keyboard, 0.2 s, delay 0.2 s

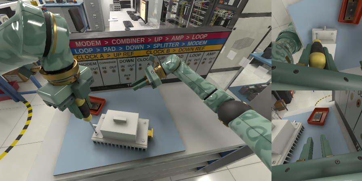R -5 365 407, -86 46 -20, -22 1 98, 20. L -157 271 196, 0 100 -1, 36 1 93, 29. Base. Head -7 44. Camera 493, 0 70 72, 100 0 0

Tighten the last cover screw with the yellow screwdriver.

L> a1 s2 q23 x29
